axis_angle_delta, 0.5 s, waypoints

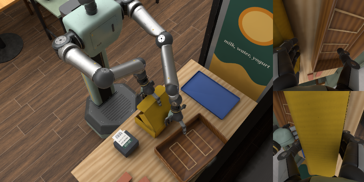R 525 1 183, 48 1 -88, -88 -3 -48, 89, tips 0 -53 145, 23 54 147, 0 54 147, -23 54 147. L 721 -3 99, 27 -17 -95, 96 0 27, 110, tips 0 65 145, 23 -63 146, 0 -63 147, -23 -63 147. Base. Camera 1070 -594 1646, -40 34 -85, 71 70 -5

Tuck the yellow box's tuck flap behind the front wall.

right position: -3.8 -0.1 3.7; rotation: -0.01 1.00 0.03 3.8; gripper: 8.8; thumb: 0.0 -0.2 0.0; index: 0.0 -0.5 0.0; middle: 0.0 -0.3 0.0; ring: 0.0 -0.2 0.0
left position: 0.0 0.0 0.0; gripper: 11.0; thumb: 0.0 0.0 0.0; index: 0.0 0.0 0.0; middle: 0.0 0.0 0.0; ring: 0.0 0.0 0.0
base: 0.0 0.0 0.0
